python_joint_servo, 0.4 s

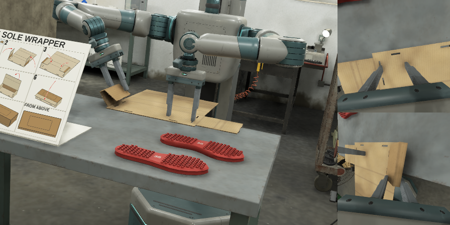R joints 99 58 -101 117 -67 61 49, 519 -189 862, -3 51 -86, 5 -86 -51, 41. L joints 94 28 -93 104 -87 88 -101, 578 89 835, 0 0 -100, 5 -100 0, 80. Torso joints 561. Base. Camera 2040 568 1278, -90 -33 -27, -37 92 12
right.servo_j([1.736, 1.014, -1.760, 2.042, -1.176, 1.065, 0.856])
right.gripper.move(0.041)
left.servo_j([1.638, 0.483, -1.616, 1.815, -1.520, 1.542, -1.757])
left.gripper.move(0.080)
torso.move(0.561)
base.move(0.000, 0.000, 0.000)

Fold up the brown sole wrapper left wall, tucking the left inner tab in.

right.servo_j([1.826, 0.891, -1.809, 2.065, -1.297, 1.191, 1.053])
right.gripper.move(0.022)
left.servo_j([1.620, 0.484, -1.628, 1.814, -1.537, 1.528, -1.758])
torso.move(0.560)
